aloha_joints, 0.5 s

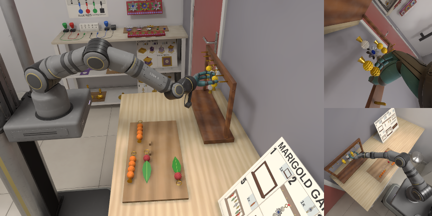R joints 21 61 23 73 -67 -48 -56, 741 53 225, 100 -1 -2, 1 100 6, 32, tips 12 17 104, 18 61 105, 3 62 105. Torso joints 587. Base. Camera 449 -884 703, 6 84 -55, 100 -8 -2
[0.367, 1.068, 0.408, 1.274, -1.163, -0.833, -0.986, 0.39, 0.012, 0.017, 0.104, 0.018, 0.061, 0.105, 0.003, 0.062, 0.105, 0.587, 0.000, 0.000, 0.000]

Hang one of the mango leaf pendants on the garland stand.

[0.405, 1.000, 0.419, 1.413, -1.116, -0.869, -1.059, 0.41, 0.012, 0.016, 0.104, 0.018, 0.062, 0.105, 0.003, 0.062, 0.105, 0.587, 0.000, 0.000, 0.000]
